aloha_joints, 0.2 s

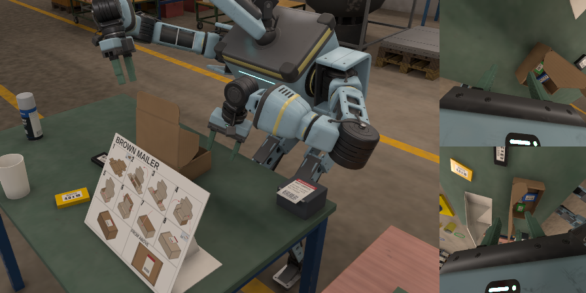R joints 143 39 -78 82 114 -97 111, 570 -182 283, 2 36 -93, -87 -45 -20, 50. L joints 119 44 -72 121 -88 88 -75, 463 126 120, 9 -27 -96, 47 -84 28, 63. Torso joints 263. Base. Camera 1154 882 727, -58 -64 -50, -74 67 0
[2.080, 0.774, -1.248, 2.114, -1.541, 1.530, -1.310, 0.57, 2.490, 0.680, -1.366, 1.424, 1.994, -1.692, 1.934, 0.46, 0.263, 0.000, 0.000, 0.000]

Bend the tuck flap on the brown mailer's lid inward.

[2.051, 0.690, -1.309, 2.152, -1.640, 1.478, -1.208, 0.57, 2.498, 0.638, -1.370, 1.471, 2.005, -1.618, 2.160, 0.41, 0.266, 0.000, 0.000, 0.000]
